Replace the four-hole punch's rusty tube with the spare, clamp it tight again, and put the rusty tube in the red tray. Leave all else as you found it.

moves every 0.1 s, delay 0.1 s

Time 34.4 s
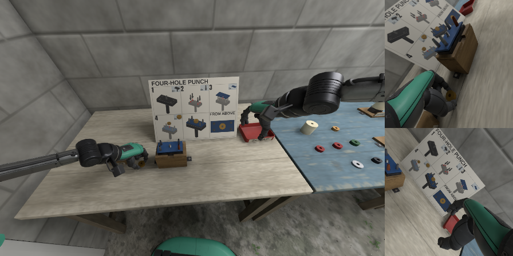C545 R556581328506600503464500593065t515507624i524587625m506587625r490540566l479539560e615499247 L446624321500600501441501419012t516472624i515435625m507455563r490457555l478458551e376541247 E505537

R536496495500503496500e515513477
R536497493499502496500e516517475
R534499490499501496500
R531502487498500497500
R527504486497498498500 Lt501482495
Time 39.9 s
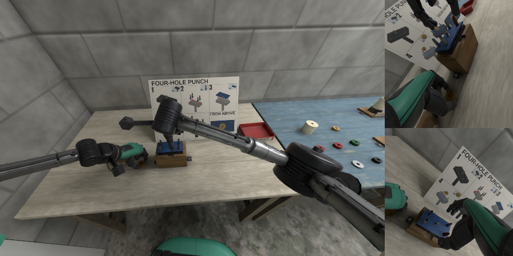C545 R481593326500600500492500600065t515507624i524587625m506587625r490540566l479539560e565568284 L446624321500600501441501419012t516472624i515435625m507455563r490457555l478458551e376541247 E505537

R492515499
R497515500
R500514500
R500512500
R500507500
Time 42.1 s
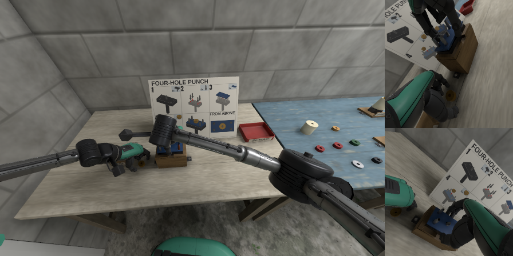C545 R478602326499600500492500600045t515516624i524576625m506576625r490540563l479539557e562571282 L446624321500600501441501419032t515485624i515419625m506457573r490460565l479461558e376541247 E505537

Rr500500497l500501498 Li502517497m500500497
Lt499512502i499491502m500500502r500500502l500500502
Rr500501497l500500498 Lt499515502i499488502m500500502r500500502l500500502
Lt499516501i498487501m500500502r500500502
Rl500501498 Lt500511500i499492500m500500502r500500502l500500502
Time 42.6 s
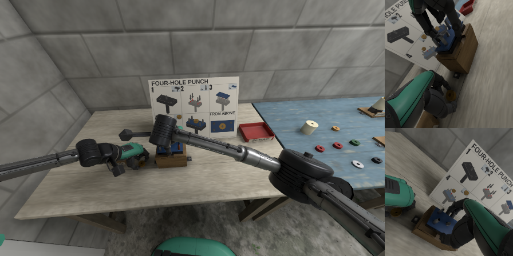C545 R478602326499600500492500600045t515516624i524576625m506576625r491540558l479541553e562571282 L446624321500600501441501419022t515479624i516427625m506457572r490460564l479461558e376541247 E505537

Lt500506500
Rr499501499l500501499
Lt499500500i500499500
Lt500498500i500501500
Rr500502499 Lt500497500i500502500
Lt500496500i500503500
Lt500495500i500503500
Lt500495500i500503500
Lt500495500i500503500
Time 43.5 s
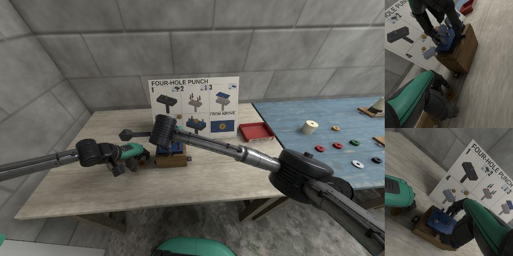C545 R478602326499600500492500600044t515516624i524576625m506576625r490543556l478542551e562571282 L446624321500600500441501419032t515486625i514422625m506457574r490460566l478461560e376541247 E505537

hold
Lt500496500i501503500
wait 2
Lt500496500
R500499500 L500500500
R500494500 L500494500
R500489500 L500487500t501496499i500503500
R500486499e500492505 L500481500500501500500t500494500i499505500
R500485499 L501477500500503500500i500505500
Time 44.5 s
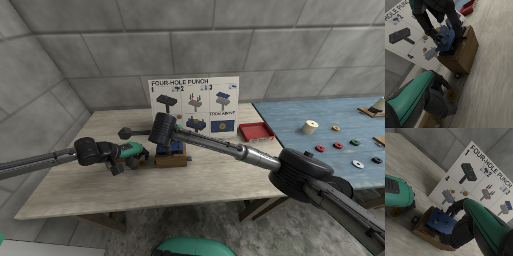C545 R478600326499600500492500600045t515516624i524576625m506576625r490543556l478542551e562571282 L445622321500600500441500419023t515479624i516426625m506457574r490460566l478461560e375540246 E505537

R500482500 L501470500500505500500i500505500
R502480499 L501465500500507500500t500496499i500505499
R513481498500499500500 L500462500500508500500t501488497i501513497m500500498r500500497l501500498
R527485496500498499500 L501461500499509500500t500498500i500502500m500500501r500500499l501500500
R542491494500497500500 L502461500499509500500t501494499i501506499m500500499r500500499l500500499
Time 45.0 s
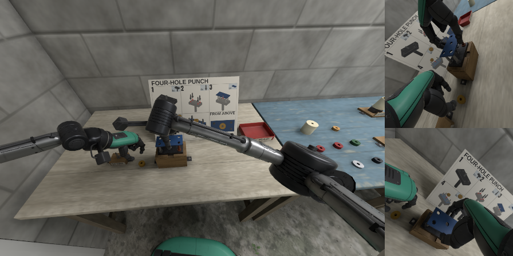C545 R480591326499600501492499600045t515516624i524576625m506576625r490543556l478542551e564567284 L446606321500600501433501425009t515470624i516435624m506457573r490460565l479461559e375536242 E505537

R551497493499496500500e550502486 L505462501499509500500t499506501i499495501m500500501r500500502l500500501
R555499493499496500500e554500481 L512466501500509500500r500500501
R555500493500496500500e554498476 L519471502500510500500
R555500492500496500500 L527481502499510500500
R555500492499496499500 L533490503499508500500e507504529
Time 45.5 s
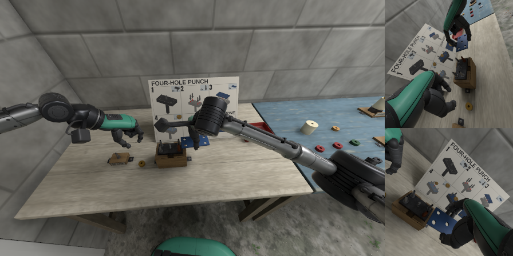C545 R506589322499600501485499599044t515516624i524576625m506576625r490543556l478542551e589568276 L450587321500600500422500438013t515473624i515434625m506457574r490460566l479461560e375535244 E505537

R555500493499497499500 L536496503500507500500
R555499493500497500500 L536499503500506500500
R555500492500496500500 L536501502500506500500
R555500492500496500500 L536500502500506500500
R553499492499497500500 L536501502500506500500
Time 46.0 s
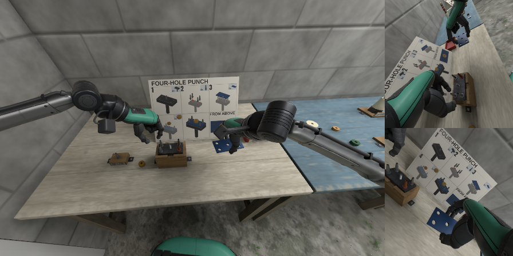C545 R535589318500600501478499598044t515516624i524576625m506576625r490543556l478542551e614562255 L469585323499600499414499449013t515473624i515433625m506457574r490460566l479461560e380538261 E505537

R548499493499497500500 L535501502501506500500
R537499495500497500500 L532505502501506500500
R525499497 L527508502500506499500
R512499499 L517512501
R504499500 L507514500
